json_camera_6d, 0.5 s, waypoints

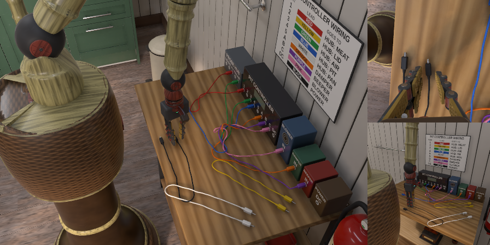R -27 52 1435, 3 70 71, 87 -36 32, 28. Base. Camera 1088, -3 -70 -71
{"arm": {"position": [-0.027, 0.052, 1.435], "rotation": [-0.483, -0.613, 0.625, 0.875, -0.360, 0.323], "gripper": 0.028}, "base": [0.000, 0.000, 0.000]}

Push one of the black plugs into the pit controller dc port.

{"arm": {"position": [-0.027, 0.056, 1.439], "rotation": [-0.483, -0.612, 0.626, 0.875, -0.362, 0.322], "gripper": 0.000}, "base": [0.000, 0.000, 0.001]}
